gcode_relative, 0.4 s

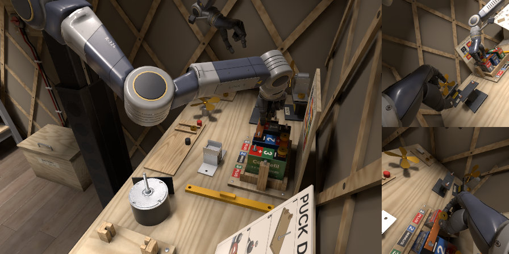R 520 67 132, -1 -1 -100, -1 100 -1, 8, tips 15 31 125, 15 65 126, 7 43 71, -10 40 62, -21 40 56. L 364 347 260, 48 -21 -85, -78 35 -52, 31, tips 15 -15 125, 15 -78 125, 6 -43 74, -10 -41 66, -22 -39 59. Base. Camera 579 -625 574, -34 75 -57, 92 38 -5

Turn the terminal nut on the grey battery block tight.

T1 G91 G1 X-0.8 Y0.0 Z-0.1 A0.3 B0.0 C-36.1 S0.0
T1 M100 (middle) 0.1 0.1 -2.6
T1 M100 (ring) 0.1 0.0 -2.7
T1 M100 (little) -0.5 -0.1 -1.6
T2 G91 G1 X-0.2 Y-0.3 Z0.2 A0.0 B0.0 C0.0 S30.3
